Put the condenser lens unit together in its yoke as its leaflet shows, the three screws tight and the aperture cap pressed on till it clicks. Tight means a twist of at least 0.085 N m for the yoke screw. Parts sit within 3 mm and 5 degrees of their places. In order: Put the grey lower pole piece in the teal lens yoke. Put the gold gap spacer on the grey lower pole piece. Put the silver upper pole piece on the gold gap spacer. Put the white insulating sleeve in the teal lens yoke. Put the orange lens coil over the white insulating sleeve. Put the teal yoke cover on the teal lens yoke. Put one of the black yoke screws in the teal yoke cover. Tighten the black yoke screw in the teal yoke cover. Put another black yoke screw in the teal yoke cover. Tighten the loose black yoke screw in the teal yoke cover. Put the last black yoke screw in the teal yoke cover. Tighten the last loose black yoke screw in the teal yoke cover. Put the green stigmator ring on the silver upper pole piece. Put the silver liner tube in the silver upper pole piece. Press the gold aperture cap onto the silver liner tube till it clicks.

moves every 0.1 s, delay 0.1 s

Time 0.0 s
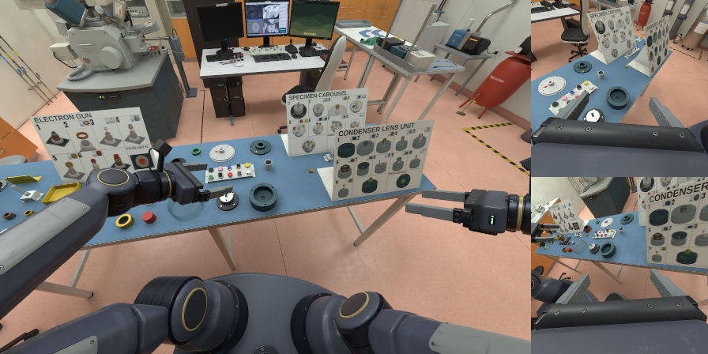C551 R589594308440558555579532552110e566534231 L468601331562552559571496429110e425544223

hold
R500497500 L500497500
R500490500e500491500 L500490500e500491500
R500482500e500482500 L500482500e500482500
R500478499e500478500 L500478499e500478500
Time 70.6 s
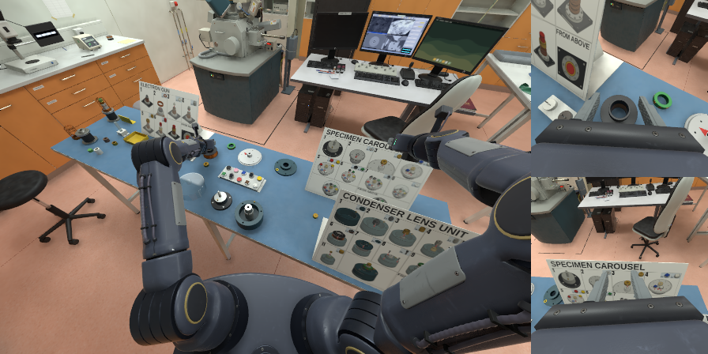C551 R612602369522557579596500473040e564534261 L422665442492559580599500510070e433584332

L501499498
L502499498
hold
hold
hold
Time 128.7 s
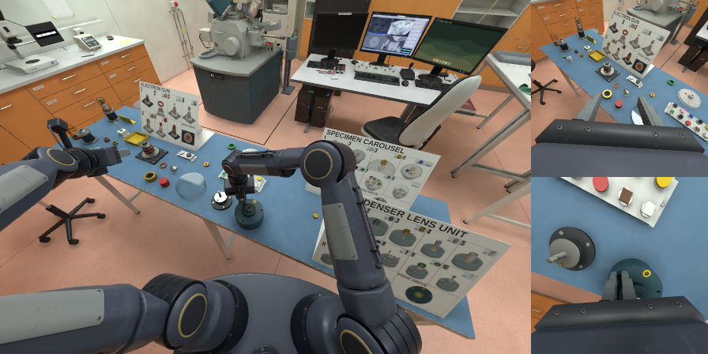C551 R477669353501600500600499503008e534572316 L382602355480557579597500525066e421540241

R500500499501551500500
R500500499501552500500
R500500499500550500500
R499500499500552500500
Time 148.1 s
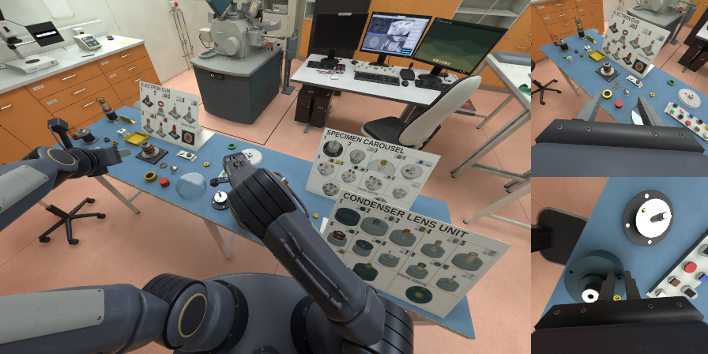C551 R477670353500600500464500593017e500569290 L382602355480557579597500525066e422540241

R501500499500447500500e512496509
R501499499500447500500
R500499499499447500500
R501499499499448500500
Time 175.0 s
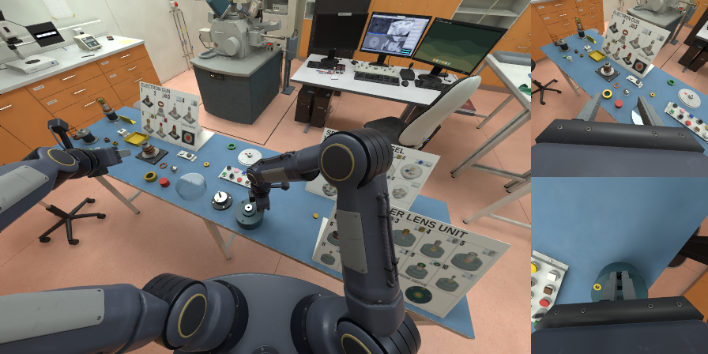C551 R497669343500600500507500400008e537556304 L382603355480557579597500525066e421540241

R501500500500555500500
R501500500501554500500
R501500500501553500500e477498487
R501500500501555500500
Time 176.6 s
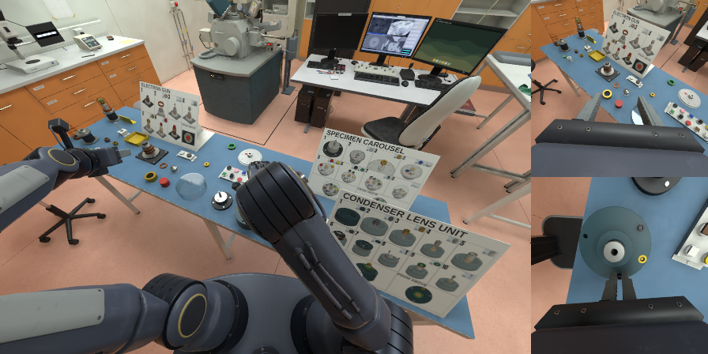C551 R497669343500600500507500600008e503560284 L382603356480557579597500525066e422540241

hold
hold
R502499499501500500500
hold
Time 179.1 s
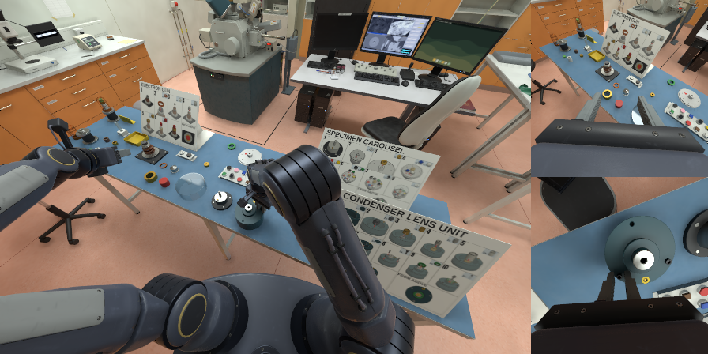C551 R497669343500600500415500553017e515555290 L382602356480557579597500525066e421540241

R501499499500446500500
R501500499500446499500
R501500499500447499500
R501499499499446500500
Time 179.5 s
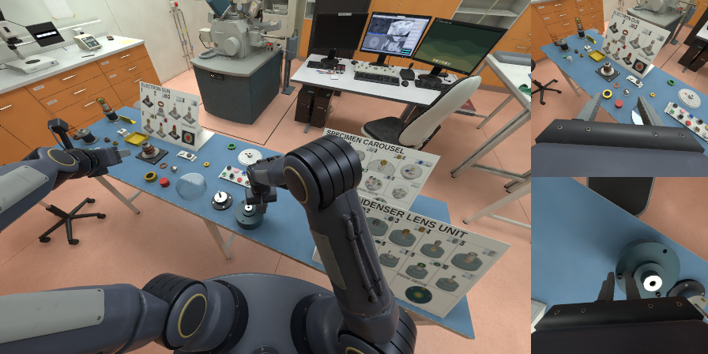C551 R497670343501600500403501475017e523555295 L382603355480557579597500525066e421540241

R501499499499447500500
R501499499500447500500
R501499499500446500500
R501499499500446500500
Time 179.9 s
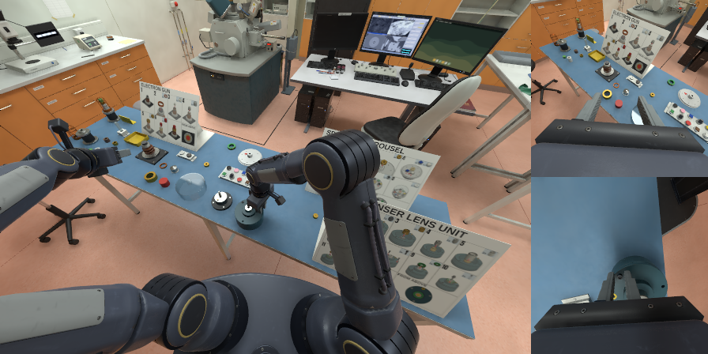C551 R497669343501600500453501412017e532555300 L382603355480557579597500525066e421540241

R501499499500446500500
R501500499500446500500
R501500499499447500500
R500500499499445500500
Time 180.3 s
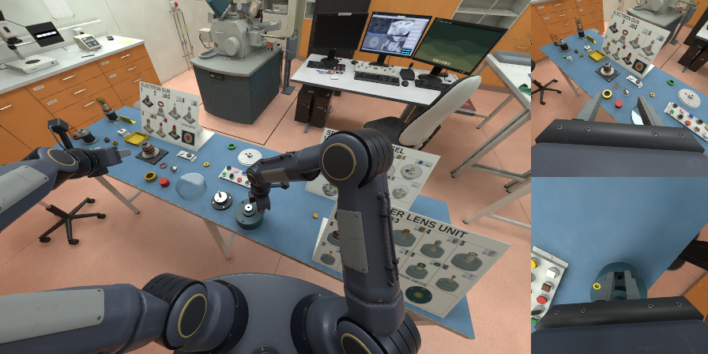C551 R497669343501600501531500405017e540557305 L382603355480557579597500525066e421540241

R500499499500445500500e514507509
R501499499500446500500
R501499499500450500500
R501500499500468500500
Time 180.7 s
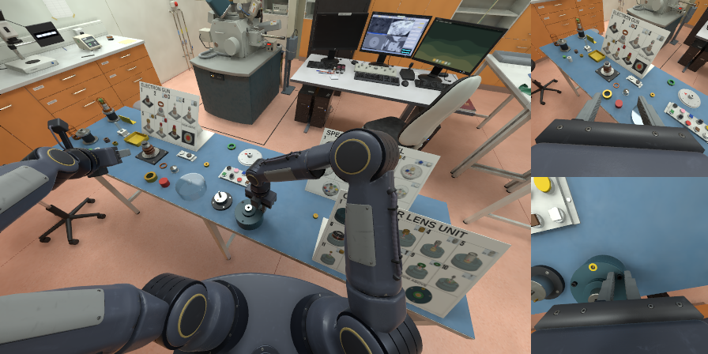C551 R497669343501600500591499458017e547561310 L382603355480557579597500525066e421540241

hold
hold
R501499499500500500483
hold
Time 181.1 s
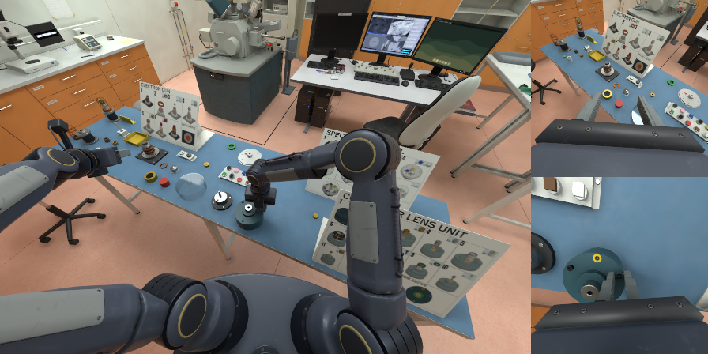C551 R497670343501600500599499485017e549562311 L382603355480557579597500525066e421540241

hold
hold
hold
hold
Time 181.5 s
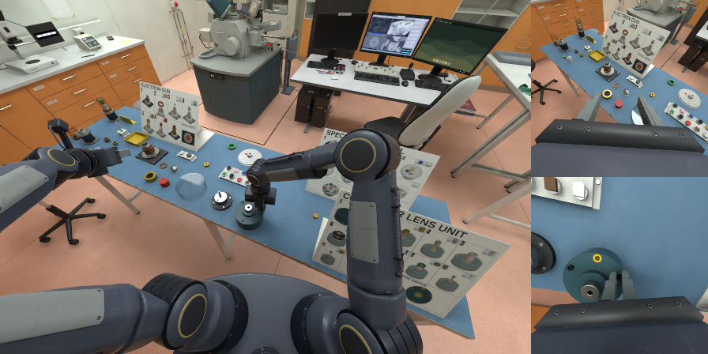C551 R497669343501600500599499486009e549562311 L382603355480557579597500525066e421540241

R501499499500504500500
R501499499500523500500
R501500499500543500500
R501500499501552500500
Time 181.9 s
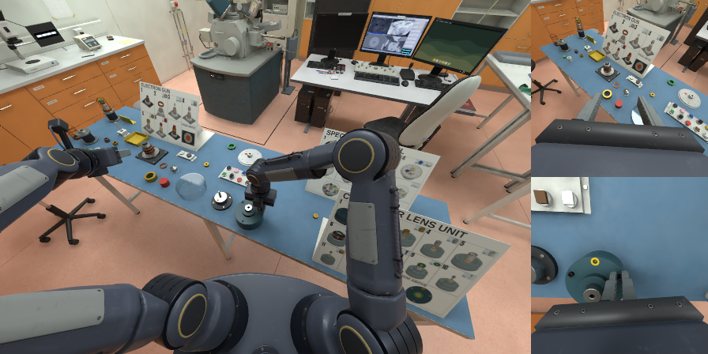C551 R497669343501600500593499463009e548561310 L382603355480557579597500525066e421540241

R501500499501555500500
R501500499501554500500
R500500499501554500500
R500500499501553500500e480493488
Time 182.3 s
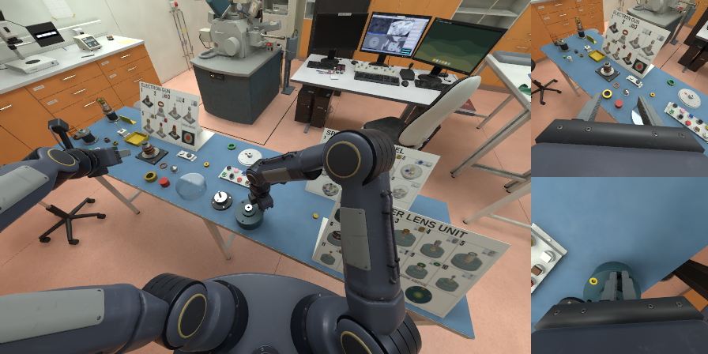C551 R497670343501600500536500407009e541558306 L382603355480557579597500525066e421540241

R500500499501553501500
R500500500501553501500
R500500500501555500500
R500500500501554500500
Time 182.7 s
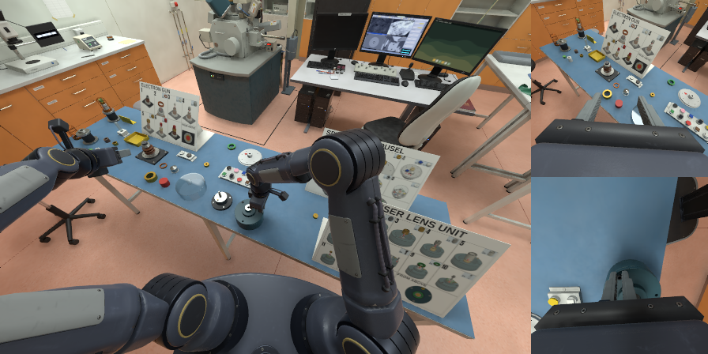C551 R497670343501600500457500410009e533555302 L382603356480557579597500525066e421540241

R500500500501554500500
R501500500501554500500
R501500500501553500500e478500487
R501500500501553500500
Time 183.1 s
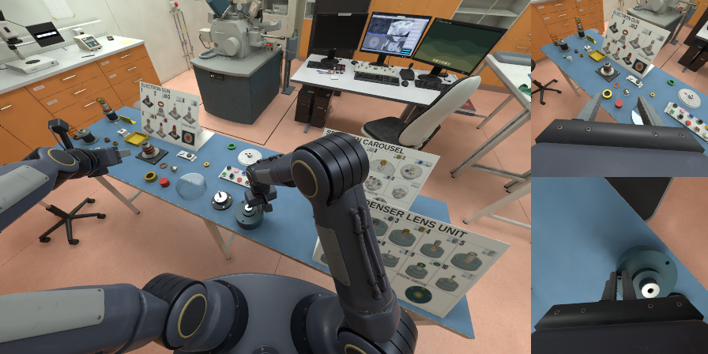C551 R497670343501600500404501470009e525555297 L382603356480557579597500525066e421540241

R501500500501553500500
R501500500501553500500
R501500500501553500500
R501500500501554500500
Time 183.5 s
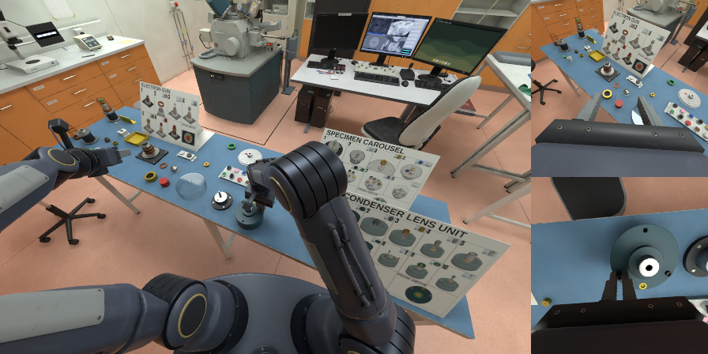C551 R497670343500600500413500549009e516555292 L382603356480557579597500525066e421540241

R502500500501554500500
R502500500501554500500
R502500500501553499500
R502500500501553499500e476512487
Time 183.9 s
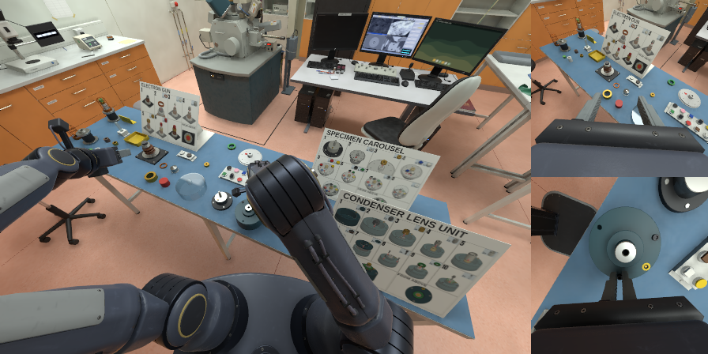C551 R497670343500600500477500597009e508558287 L382603356480557579597500525066e421540241

R502500500501550500500
R502500500501532500500
hold
hold
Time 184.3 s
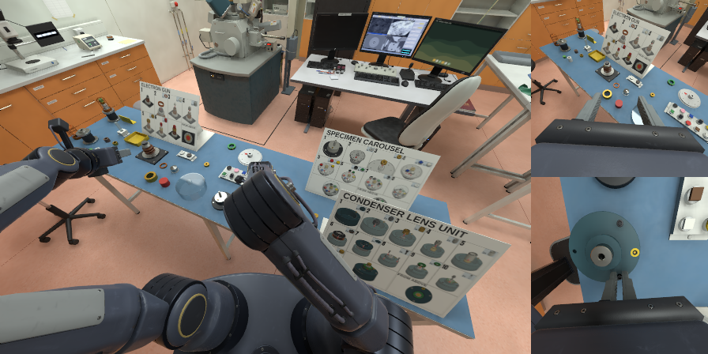C551 R497670343500600500534500594009e501562283 L382603356480557579597500525066e422540241

hold
R502500499500500500515
R502500499500500500508
hold
hold
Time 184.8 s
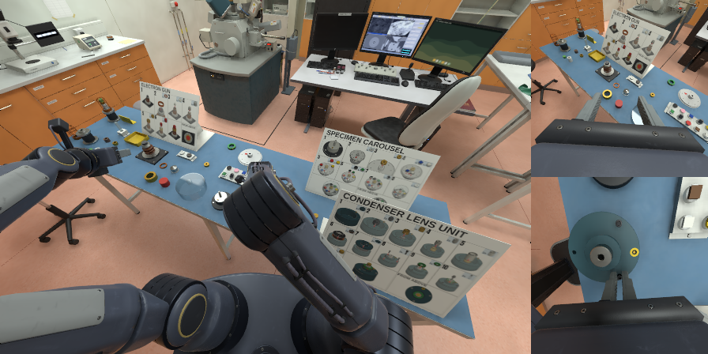C551 R497670343500600500535500594009e501562282 L382603356480557579597500525066e422540241

hold
hold
R501499499500487500500
R501499499500465500500
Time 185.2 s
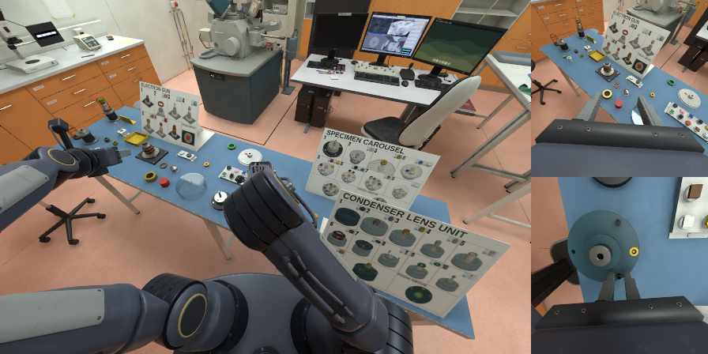C551 R497670343500600500532500595017e501562282 L382603356480557579597500525066e421540241

R501499499500451500500
R500499499500447500500
R500499499500446500500
R501499499500447500500
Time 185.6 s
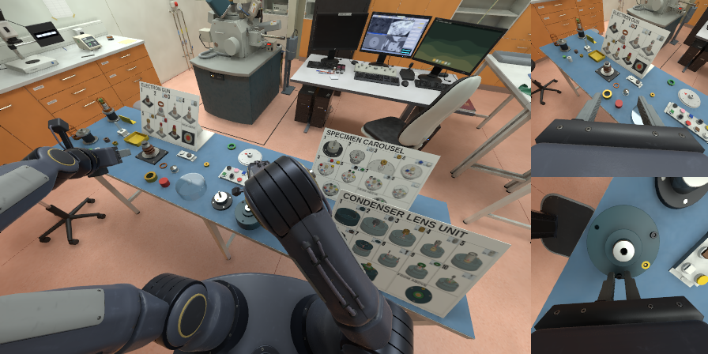C551 R497670343500600500461500592017e507558286 L382603356480557579597500525066e421540241

R501499499500446500500e517495509
R501500499500446500500
R501499499500446500500
R501499499500446500500
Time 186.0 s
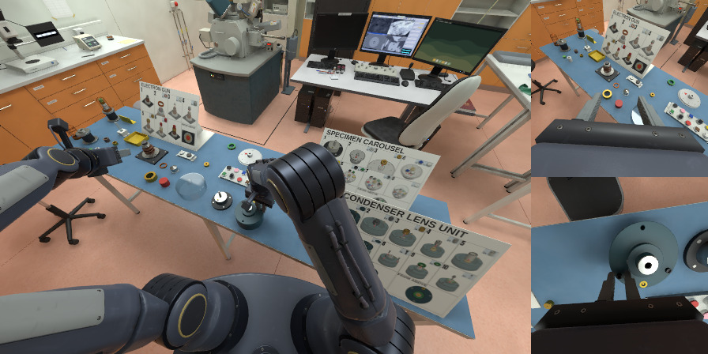C551 R497670343500600500406500534017e516555291 L382602356480557579597500525066e421540241

R501499499500447500500
R501500499500446499500
R501499499500447500500
R500499499499446500500
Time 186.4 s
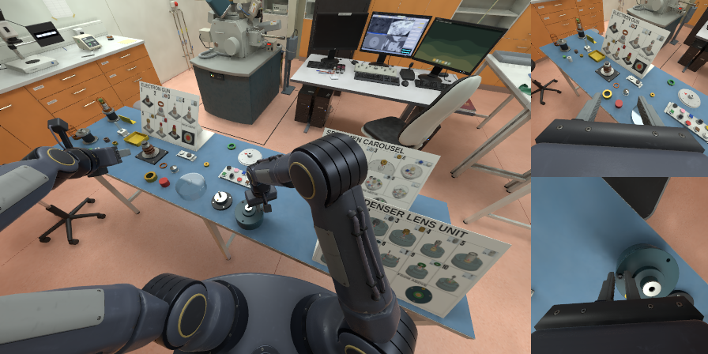C551 R497670343501600501411501455017e524554296 L382602355480557579597500525066e421540241

R501500499499446500500
R501500499500447500500
R501499498500447500500
R501499498500446500500
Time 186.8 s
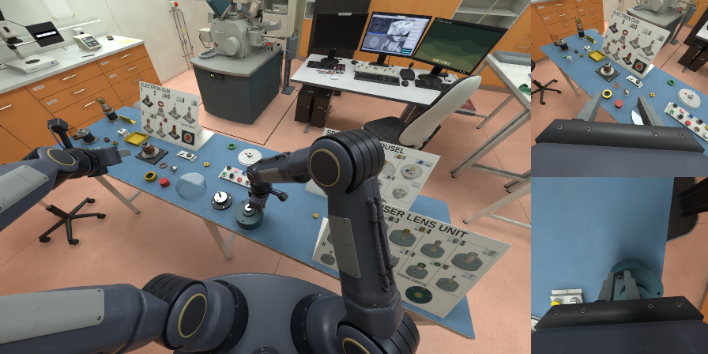C551 R497670343501600500472500404017e533556301 L382602355480557579597500525066e421540241

R501499499500446500500e514504509
R501499499500446500500
R500500499500446500500
R501500499500446500500
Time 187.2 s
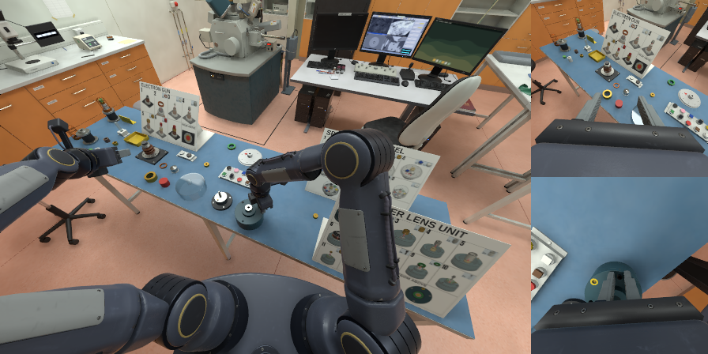C551 R497670343501600500550500414017e540557306 L382603355480557579597500525066e421540241

R501499499500446500500
R501499499500447500500
R501500499500458500500
R501500499500479500500
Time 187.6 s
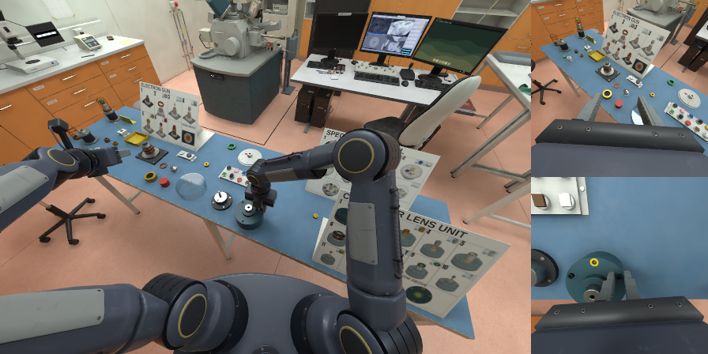C551 R497670343501600500597500476017e548561310 L382603355480557579597500525066e421540241

hold
R500499499
R501499499500501500483
hold
hold
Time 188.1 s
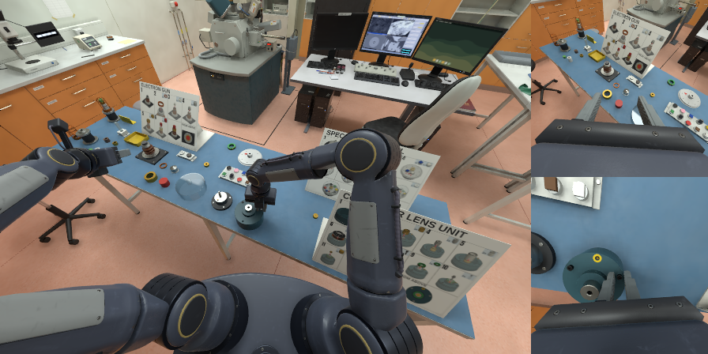C551 R497670343501600500599499486017e549562311 L382603355480557579597500525066e421540241

hold
hold
hold
R501499499500512500500
R501500499500534500500
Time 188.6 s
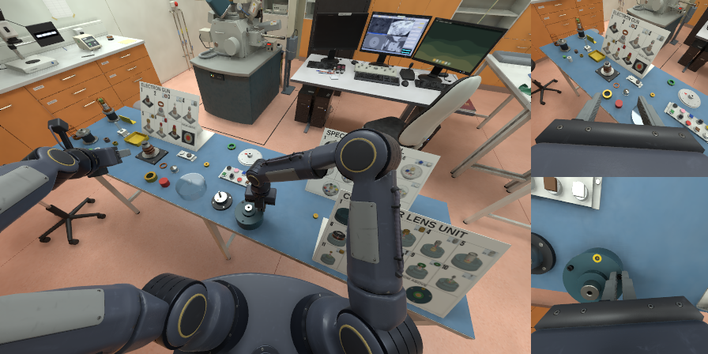C551 R497670343501600500599499485008e549562311 L382603355480557579597500525066e421540241

R501500499500549500500
R501500499501554500500
R501500499501553500500
R501500499500553500500
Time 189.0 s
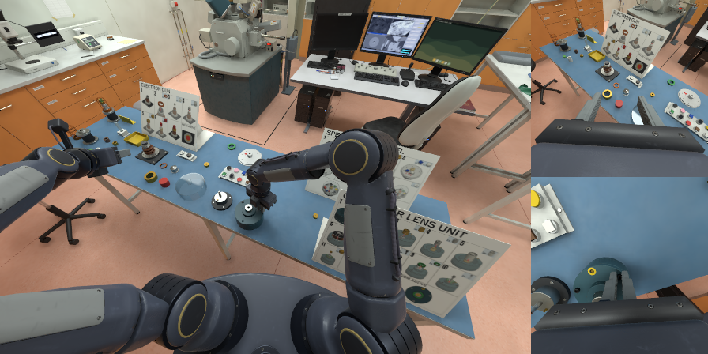C551 R497670343501600500570500429008e544559308 L382603355480557579597500525066e421540241

R501500499500554500500e480493488
R501500499501554500500
R501500499501554500500
R501500500501554500500
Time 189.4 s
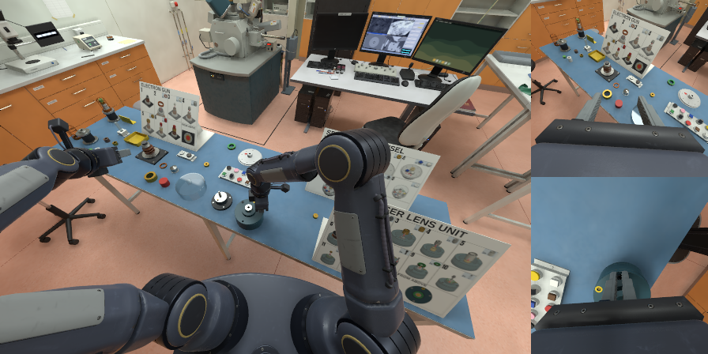C551 R497670343500600500497500400008e536556303 L382603356480557579597500525066e421540241

R501500500500554500500
R501500500500553500500
R501500500501553500500
R501500500501553500500
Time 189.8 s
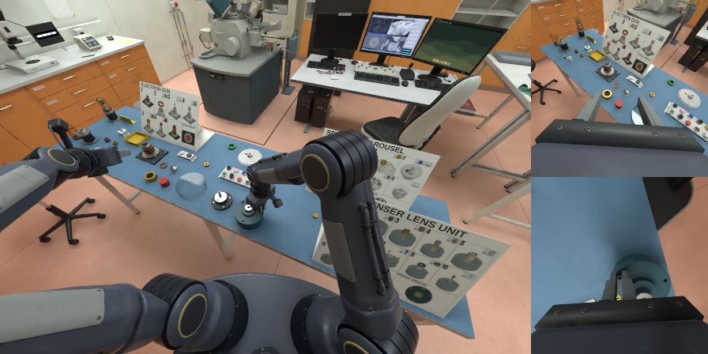C551 R497670343500600499424500435008e528555299 L382603356480557579597500525066e421540241

R501500500501555500500
R501500500501554499500
R501500500501553499500
R501500500501553500500
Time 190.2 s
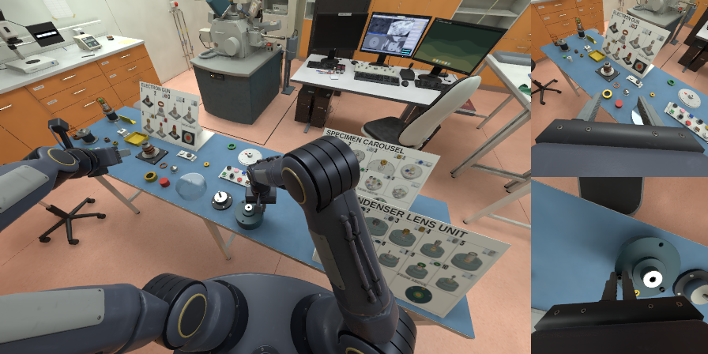C551 R497670343500600500401500511008e520555294 L382603356480557579597500525066e421540241

R501500500501554500500e476505487
R502500500501553500500
R502500500501553500500
R502500500501553500500
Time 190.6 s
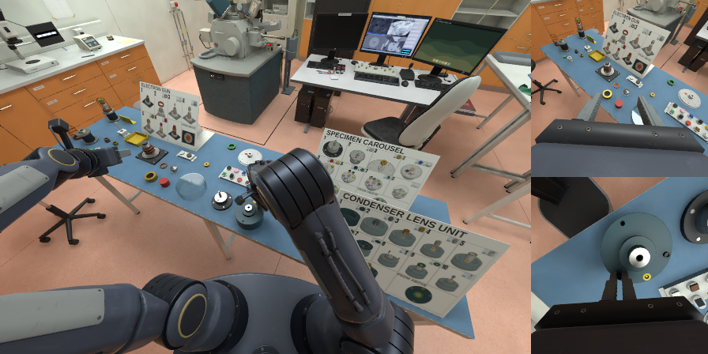C551 R497670343500600500440500580008e511557288 L382603356480557579597500525066e421540241

R502500500500555500500
R502500500500554499500
R502500500501541499500
R502500499501520499500
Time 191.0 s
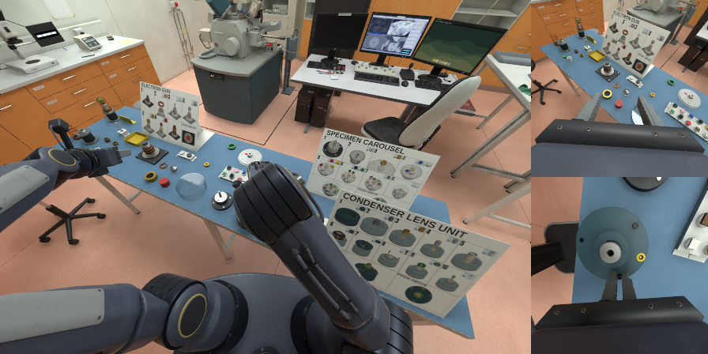C551 R497670343500600500516500599008e503561284 L382603356480557579597500525066e421540241

hold
R502500499500500500500
R502500499500500500500
R502500499500500500514
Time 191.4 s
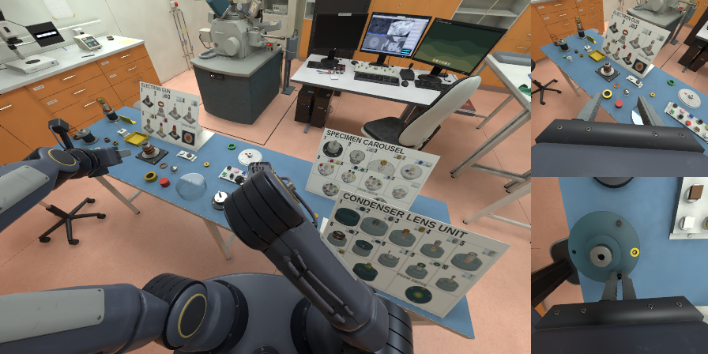C551 R497670343500600500534500594008e501562283 L382603356480557579597500525066e421540241

R502500499500499500509
hold
hold
R500499499500500500500
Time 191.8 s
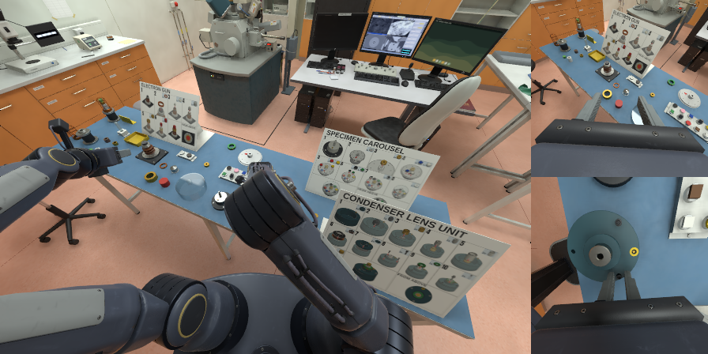C551 R497670343500600500534500594017e501562283 L382603356480557579597500525066e421540241

hold
R501499499500488500500
R501500498500466500500e509495505
R501500499500451500500
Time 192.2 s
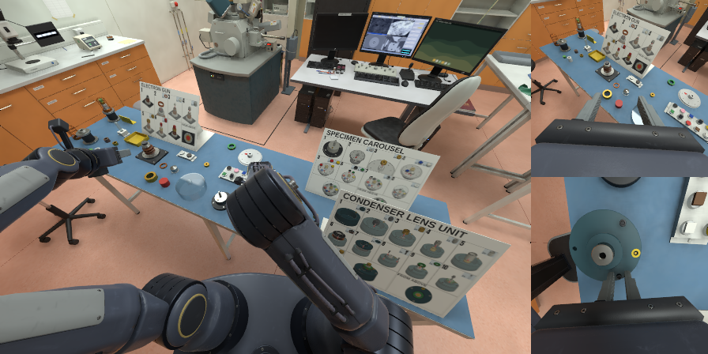C551 R497670344500600500520500598017e502561283 L382603356480557579597500525066e421540241

R501499499500447500500
R501499499500445500500
R501499499500446500500
R501499499500446500500
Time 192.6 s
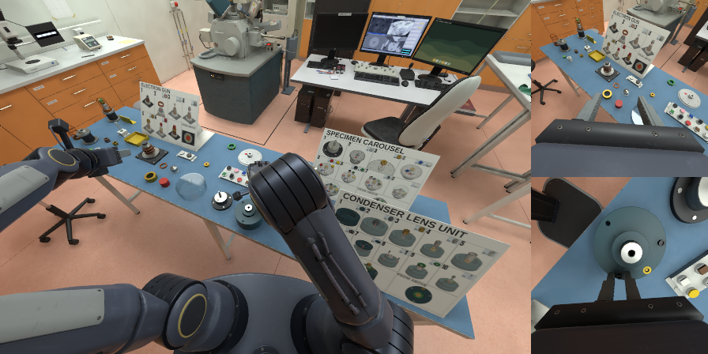C551 R497670343501600500443500582017e509558287 L382603356480557579597500525066e421540241

R501499499500446500500
R501499499499446500500
R501499499499446500500
R500499499500446500500
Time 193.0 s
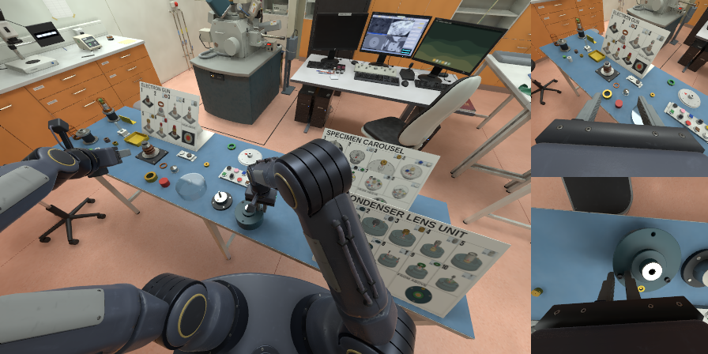C551 R497670343500600500401500514017e518555293 L382603356480557579597500525066e421540241

R500500499500447500500
R501500499500446500500e516501510
R501499499500446500500
R501499499500447500500
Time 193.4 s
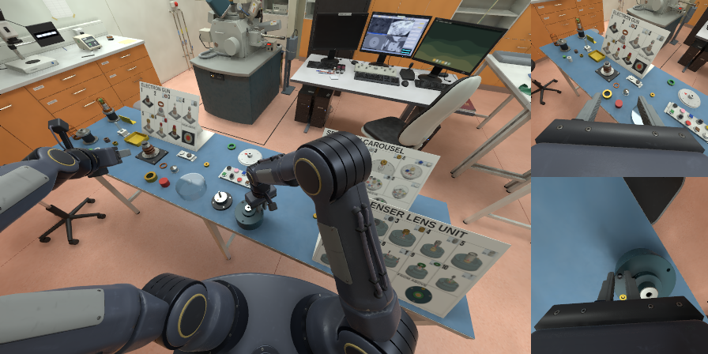C551 R497670343500600500422500438017e527555298 L382603355480557579597500525066e421540241

R501499499500446500500
R501499499500446500500
R501499499500446500500
R501500499500446500500
